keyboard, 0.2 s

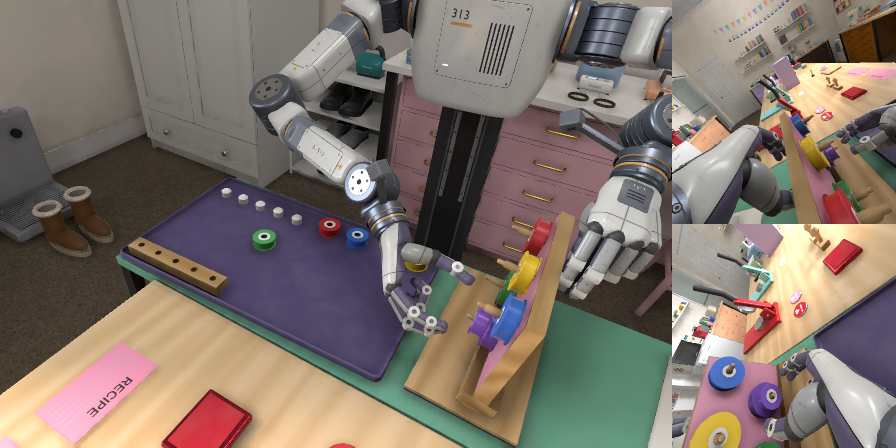R 184 444 419, 83 14 -53, -53 48 -70, 62, tips 15 8 125, 23 85 126, 6 86 125, -10 41 65, -22 40 58. L 317 373 401, -26 95 -18, 45 29 85, 46, tips 15 -16 124, 23 -77 126, 7 -77 125, -10 -40 66, -21 -39 59. Base. Camera 535, 3 60 80, 100 -6 0

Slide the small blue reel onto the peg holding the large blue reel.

R> a15 r2 w22 i4 e1 j6 x1 L> x1 index 0 -1 -1
